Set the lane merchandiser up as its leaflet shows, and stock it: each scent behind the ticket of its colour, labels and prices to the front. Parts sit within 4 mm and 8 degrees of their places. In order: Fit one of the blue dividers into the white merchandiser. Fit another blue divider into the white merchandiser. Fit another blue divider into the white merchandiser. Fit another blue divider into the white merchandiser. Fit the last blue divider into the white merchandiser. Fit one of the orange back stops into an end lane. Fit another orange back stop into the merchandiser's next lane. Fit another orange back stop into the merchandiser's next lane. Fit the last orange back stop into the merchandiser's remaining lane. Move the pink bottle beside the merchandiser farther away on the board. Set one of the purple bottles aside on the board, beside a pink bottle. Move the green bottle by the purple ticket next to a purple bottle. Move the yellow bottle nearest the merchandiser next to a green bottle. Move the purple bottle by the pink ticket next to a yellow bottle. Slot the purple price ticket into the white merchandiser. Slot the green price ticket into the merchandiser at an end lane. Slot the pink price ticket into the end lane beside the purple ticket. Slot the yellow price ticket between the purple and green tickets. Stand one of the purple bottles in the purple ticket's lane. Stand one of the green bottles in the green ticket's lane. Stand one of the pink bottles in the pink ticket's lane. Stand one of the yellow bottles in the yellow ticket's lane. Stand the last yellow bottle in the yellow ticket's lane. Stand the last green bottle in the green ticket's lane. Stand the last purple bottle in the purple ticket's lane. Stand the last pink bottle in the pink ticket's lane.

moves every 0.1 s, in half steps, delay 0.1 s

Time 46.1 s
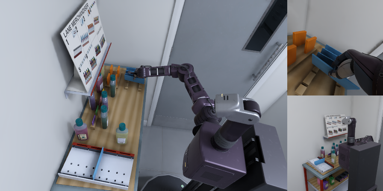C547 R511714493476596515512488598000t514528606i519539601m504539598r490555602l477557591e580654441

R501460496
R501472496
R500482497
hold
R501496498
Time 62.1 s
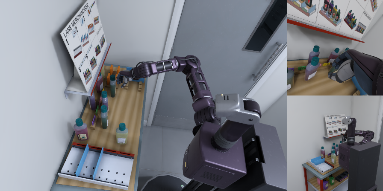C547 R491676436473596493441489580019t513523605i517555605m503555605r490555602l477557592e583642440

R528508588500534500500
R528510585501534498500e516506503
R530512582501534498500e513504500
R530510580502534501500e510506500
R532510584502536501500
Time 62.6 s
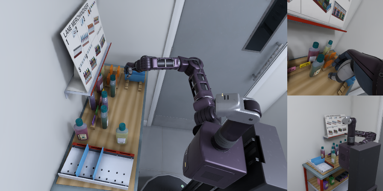C547 R499680459472596502468489594019t513523605i517555605m503555605r490555602l477557592e587644440

R531510585501536498500
R531516585501534498500
R528522583502532501500
R526532581502530501500
R523542576501526498500
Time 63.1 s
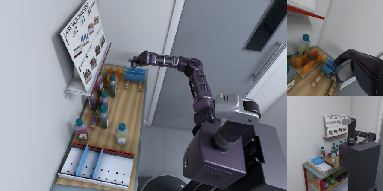C547 R507684483474596511498489599019t513523605i517555605m503555605r490555602l477557592e585646441

R519558565501520498500e477508499
R515568554502514501500e477512499
R512574541502508501500e480518499
R508572528
R506562518
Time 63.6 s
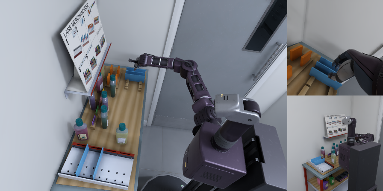C547 R511701499476596514512489599019t513523605i517555605m503555605r490555602l477557592e579650440

R504550511
R502534507
R500522503
hold
hold
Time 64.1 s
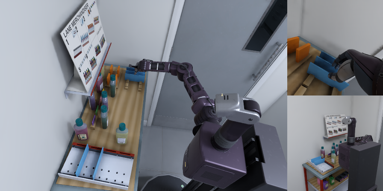C547 R512712502476596514512488599019t513523605i517555605m503555605r490555602l477557592e577654440

R503498497
hold
hold
R500502497
R500506500
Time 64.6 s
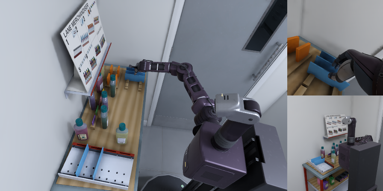C547 R512712502476596514512488599019t513523605i517555605m503555605r490555602l477557592e577654440

R500512500
R500518500
R500526500
R501530498
R501528498
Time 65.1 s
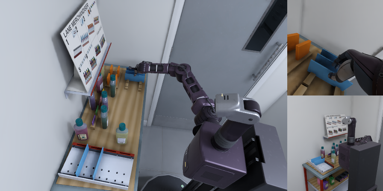C547 R512718503476596514512488599019t513523605i517555605m503555605r490555602l477557592e575656440

R501522496
R501516496
R501510496
R501504496
hold
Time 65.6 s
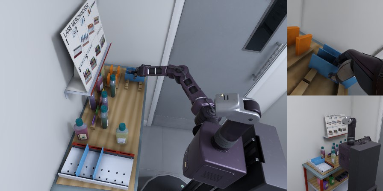C547 R512723503476596515512488599019t513523605i517555605m503555605r490555602l477557592e574658440

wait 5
R501496498
hold
R500498497
hold
Rt501508500i500494501m500494500r500495500l500495500
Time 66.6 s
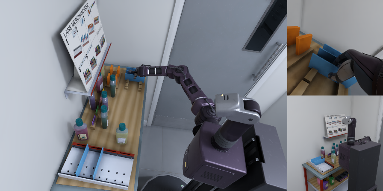C547 R512723502476596514512488599019t513523605i517555605m503555605r490555602l477557592e573658439

Rt503521495i500492500m500492500
Ri500492500
hold
Rt502514494i501495499m500496499
Rt503520491i501493498m500493498
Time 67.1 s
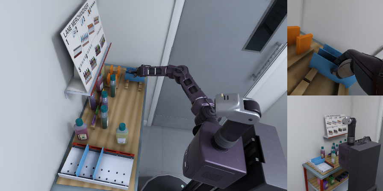C547 R512723502476596514512488599000t515537603i518550606m503549606r490551602l477553592e573658439

Rt503525487i500490497m500491497
Rt504529482i499488496m501489495
Rt504531478i498486496m501488494l500499500
Rt505533474m501486492
hold
R502498501
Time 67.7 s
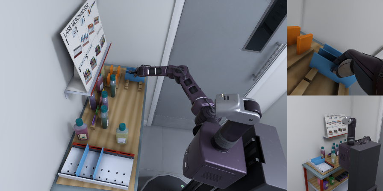C547 R512723502476596514512488599000t514540602i518550607m502549607r490551602l477553592e573658439

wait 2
R503494500
R503486500
R503472500t499506497m503496498
R504456501t500507497m503494497r500498499l501498500
R507446498t500509497m503492496
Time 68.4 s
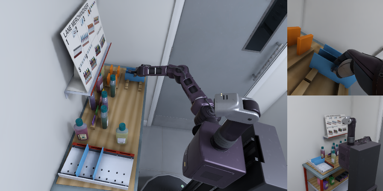C547 R511720503476596514512488599000t514538602i518549607m502549606r489551602l477552592e575656440

R503446497t501514494m502491495l501500500
R500452497t502520491m501490495r500501500l500501500
R500460497m500490495
R500472497
R500482497
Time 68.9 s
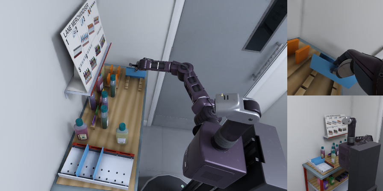C547 R512708503476596514512488599000t514537603i518548607m505547605r489551602l477552592e578653440

hold
R500496497
hold
hold
R501492496
R501482496502500501500
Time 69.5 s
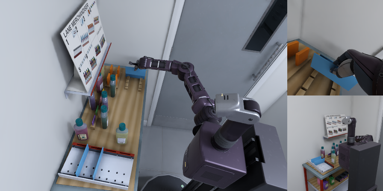C547 R512706502476596514512488599000t515537604i518548607m504547605r489551602l477552592e578652440

R502468491504498501500
R501456486506496502500
R503442484507494504500
R503430481506492505500
R499420473507488504500
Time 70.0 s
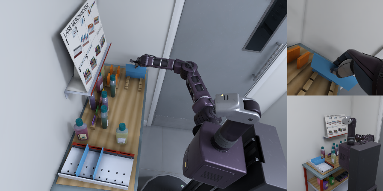C547 R512695500473595518509484598000t515537604i518548607m504547605r489551602l477552592e585650441

R492418460509482505500
R483428442506476505500
R476444428505472504500
R474464419503468503500
R472478412502466501500
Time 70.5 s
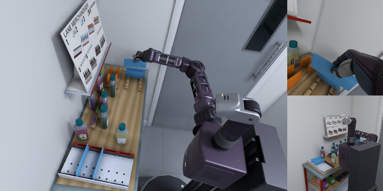C547 R508677486466592518490478597000t515537604i518548607m504547605r489551602l477552592e592649441

R470486410500466500500
R470488410498466499500e507492498
R469490409498464499500
R469490409500464500500
R469492409500466500500
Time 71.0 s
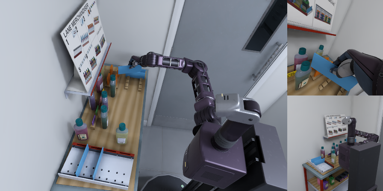C547 R500674463462592507460477589000t515537604i518548607m504547605r489551602l477552592e593648441

R470492410497466500500
R470492410497466500500
R470490410500466500500
R470490410500466500500e478482498
R469490409498468499500e473478495
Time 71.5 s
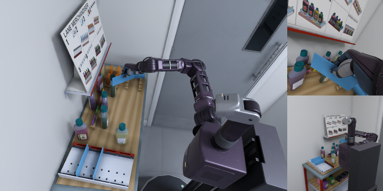C547 R492672439462592495435477572000t515537603i518548607m504547605r489551602l477552592e589645441

R470492408500472500500e468480494
R473492407500472500500e465482495
R473492407499474502500e462480492
R472496409499476502500
R471496406500478500500
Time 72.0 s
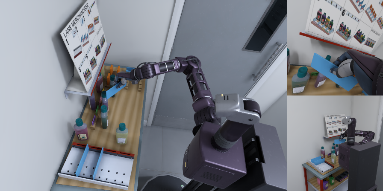C547 R484670414465592485419478553000t515537603i518548607m504547605r489551602l477552592e578640439

R471494406498478499500
R473496405500480500500
R473500405500482500500e442478476
R473500405500482500500e441476472
R474500406499484502500e440482469
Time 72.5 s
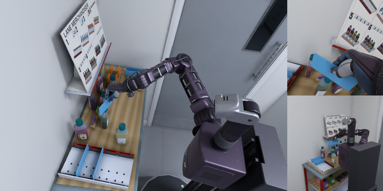C547 R476669389469593479410478537000t515537603i518548607m504547605r489551602l477552592e562634432

R474502406499484502500e440486466
R473502407500484500500e440488463
R472504409500482500500e441490459
R470504410500482500500
R469506412500484500500
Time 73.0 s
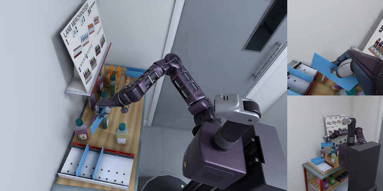C547 R469671365473593474405478523000t515537603i518548607m504547605r489551602l477552592e545631422

R463510413499486502500
R452520424499488502500e441510446
R440532435499488502500e442516444
R433542455
R428550477502496501500
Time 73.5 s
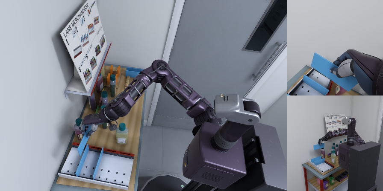C547 R456676345476592470403478511000t515537603i518548607m504547605r489551602l477552592e530634407

R425554493
R426558501
R432564504
R442570501e473550460
R463572501e481546469
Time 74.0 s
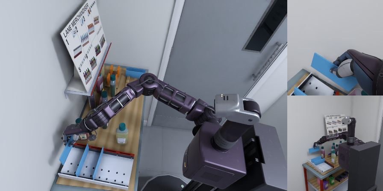C547 R437692343477593470403479510000t515537603i518548607m504547605r489551602l477552592e520647396

R482570503e488546483
R493562505e494544492
R497548503e495534496
R500536500e498522496
R501520498
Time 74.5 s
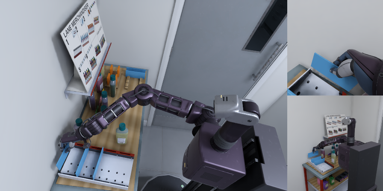C547 R432708344476592470403478510000t515537603i518548607m504547605r489551602l477552592e519656393

R503510497
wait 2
R501498498
hold
R501500498
R501502498499498502500
R498506499499496502500
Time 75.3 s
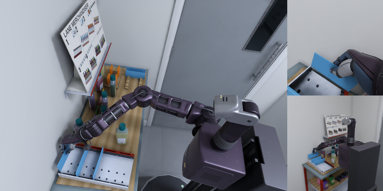C547 R432711344476592470403478510000t515537603i518548607m504547605r489551602l477552592e519658393

R498510499497496500500
R501516498497496500500
R503518497
R503512497
R501506496
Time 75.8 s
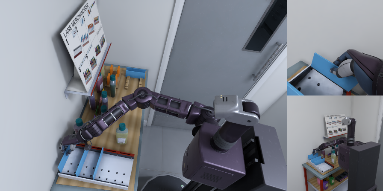C547 R432714344476592468403478507000t515537603i518548607m504547605r489551602l477552592e519661392

hold
hold
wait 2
R501500496502500501500
hold
hold
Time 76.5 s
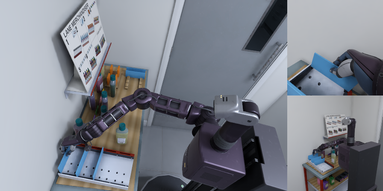C547 R432715343476592468403477507000t515537603i518548607m504547605r489551602l477552592e518661392

R503498497
R503500497
R503502497
R503504497
R501506498
R501506498
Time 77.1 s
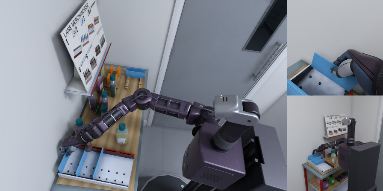C547 R432716343476592468403477507000t515537603i518548607m504547605r489551602l477552592e519662392

R501504498
hold
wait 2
R503500497
R503502497
R501506498
